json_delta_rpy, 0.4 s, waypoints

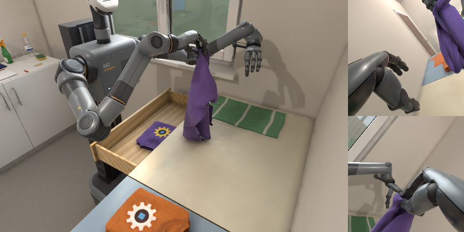R 486 137 601, 29 64 -71, 31 64 70, 0, tips 14 38 123, 24 50 125, 6 52 125, -13 47 121. L 637 315 487, 25 -55 -80, -33 73 -60, 73, tips 17 -2 124, 28 -91 125, 6 -92 124, -17 -92 121. Base. Camera 957 -645 911, -51 65 -57, 80 61 -2

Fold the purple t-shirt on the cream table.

{"right": {"position": {"x": 0.6, "y": -27.5, "z": -7.1}, "rotation": {"roll": 0.3, "pitch": -0.6, "yaw": -1.8}, "thumb": {"thumb_x": 8.6, "thumb_y": 39.1, "thumb_z": -21.7}, "index": {"index_x": -2.1, "index_y": -24.7, "index_z": -13.6}, "middle": {"middle_x": 0.0, "middle_y": -12.9, "middle_z": -7.2}, "ring": {"ring_x": -0.1, "ring_y": -0.2, "ring_z": -0.1}}, "left": {"position": {"x": -5.2, "y": -9.3, "z": -25.0}, "rotation": {"roll": -1.3, "pitch": -0.1, "yaw": -1.6}, "thumb": {"thumb_x": -0.5, "thumb_y": -0.1, "thumb_z": -0.1}, "index": {"index_x": -0.1, "index_y": 0.3, "index_z": -0.6}, "middle": {"middle_x": 0.0, "middle_y": -0.1, "middle_z": -0.1}, "ring": {"ring_x": -0.3, "ring_y": -0.2, "ring_z": 0.0}}}
